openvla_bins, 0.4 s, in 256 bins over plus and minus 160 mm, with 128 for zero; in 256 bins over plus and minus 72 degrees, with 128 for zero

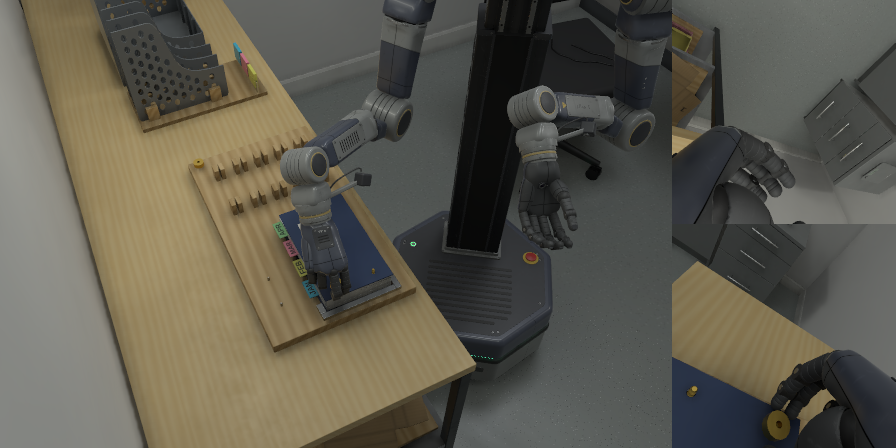R -2 110 1237, 4 65 76, 28 72 -64, 30, tips 15 24 124, 24 69 125, 6 70 125, -10 40 66, -21 39 59. L 401 16 1115, 16 73 -67, 3 -68 -73, 30, tips 15 -24 124, 21 -69 126, 4 -69 125, -13 -70 122, -28 -72 109. Base. Camera 1843, -3 -66 -75

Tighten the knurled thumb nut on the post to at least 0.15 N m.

128 128 128 125 76 69 80 128 128 128 128 128 128 128 128 128 128 128 128 128 128 128 128 128 128 128 128 128 79 128 128 128 128 128 128 128 128 128 128 128 128 128 128 128 128 128 128
